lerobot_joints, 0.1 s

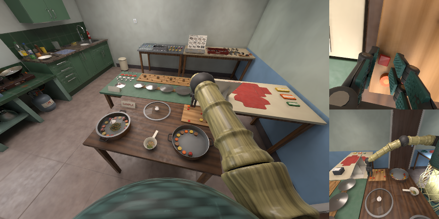R joints 96 -4 -29 47 36 -57 92, 983 -341 48, -1 -1 -100, -92 39 1, 30. Torso joints 750. Camera 133 -4 803, 72 -3 -69, -4 -100 0
{"j1.pos": 96.2, "j2.pos": -3.7, "j3.pos": -29.2, "j4.pos": 46.7, "j5.pos": 35.5, "j6.pos": -56.6, "j7.pos": 91.7, "grip.pos": 27, "t1.pos": 750.0}

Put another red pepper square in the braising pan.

{"j1.pos": 95.3, "j2.pos": -3.6, "j3.pos": -29.0, "j4.pos": 46.2, "j5.pos": 35.6, "j6.pos": -56.0, "j7.pos": 92.0, "grip.pos": 27, "t1.pos": 750.0}
